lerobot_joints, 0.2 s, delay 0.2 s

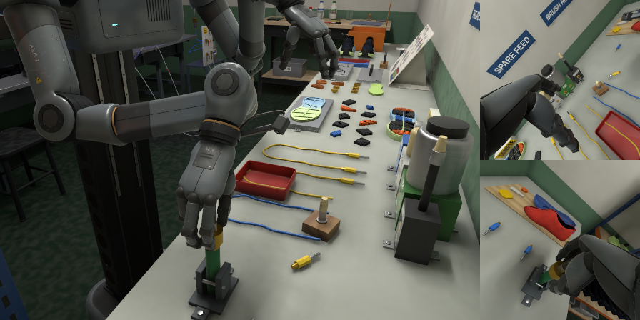R joints 22 11 -27 89 -17 -110 95, 566 -221 136, 0 0 -100, 29 -96 0, 42, tips 17 18 123, 26 76 125, 6 76 125, -13 40 67. L joints 12 27 -18 141 14 -108 36, 471 185 305, 0 0 -100, -100 0 0, 96, tips 17 13 122, 29 -106 123, 6 -107 125, -13 -41 67. Torso joints 808. Base. Camera 881 -530 487, -57 68 -46, 76 65 0
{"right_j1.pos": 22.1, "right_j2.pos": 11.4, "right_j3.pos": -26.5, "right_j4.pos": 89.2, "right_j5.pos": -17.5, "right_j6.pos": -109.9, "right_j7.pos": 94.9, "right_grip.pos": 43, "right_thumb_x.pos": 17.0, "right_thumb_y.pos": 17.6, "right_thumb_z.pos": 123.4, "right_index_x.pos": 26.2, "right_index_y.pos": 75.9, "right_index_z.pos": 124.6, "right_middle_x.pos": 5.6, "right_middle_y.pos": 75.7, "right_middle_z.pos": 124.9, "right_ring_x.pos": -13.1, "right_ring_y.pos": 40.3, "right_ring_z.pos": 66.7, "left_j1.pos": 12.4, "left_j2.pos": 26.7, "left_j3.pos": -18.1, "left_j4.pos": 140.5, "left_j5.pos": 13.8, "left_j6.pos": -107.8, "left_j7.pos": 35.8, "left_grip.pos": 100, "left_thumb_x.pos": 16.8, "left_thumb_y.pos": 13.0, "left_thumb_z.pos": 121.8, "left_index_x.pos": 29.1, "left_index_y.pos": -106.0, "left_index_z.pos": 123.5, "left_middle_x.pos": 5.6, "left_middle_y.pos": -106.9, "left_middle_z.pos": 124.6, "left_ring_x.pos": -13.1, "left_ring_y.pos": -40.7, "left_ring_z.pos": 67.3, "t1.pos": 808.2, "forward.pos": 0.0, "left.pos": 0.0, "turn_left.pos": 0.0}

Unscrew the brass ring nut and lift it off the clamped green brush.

{"right_j1.pos": 21.7, "right_j2.pos": 11.8, "right_j3.pos": -26.8, "right_j4.pos": 90.0, "right_j5.pos": -17.3, "right_j6.pos": -109.3, "right_j7.pos": 93.9, "right_grip.pos": 15, "right_thumb_x.pos": 17.0, "right_thumb_y.pos": 28.8, "right_thumb_z.pos": 122.6, "right_index_x.pos": 25.6, "right_index_y.pos": 67.7, "right_index_z.pos": 124.0, "right_middle_x.pos": 5.6, "right_middle_y.pos": 65.8, "right_middle_z.pos": 123.8, "right_ring_x.pos": -13.2, "right_ring_y.pos": 40.6, "right_ring_z.pos": 66.4, "left_j1.pos": 12.4, "left_j2.pos": 26.7, "left_j3.pos": -18.0, "left_j4.pos": 140.6, "left_j5.pos": 13.9, "left_j6.pos": -107.8, "left_j7.pos": 35.7, "left_grip.pos": 100, "left_thumb_x.pos": 16.8, "left_thumb_y.pos": 12.7, "left_thumb_z.pos": 122.0, "left_index_x.pos": 29.1, "left_index_y.pos": -106.0, "left_index_z.pos": 123.5, "left_middle_x.pos": 5.6, "left_middle_y.pos": -106.9, "left_middle_z.pos": 124.6, "left_ring_x.pos": -13.0, "left_ring_y.pos": -40.7, "left_ring_z.pos": 67.2, "t1.pos": 808.1, "forward.pos": 0.0, "left.pos": 0.0, "turn_left.pos": 0.0}
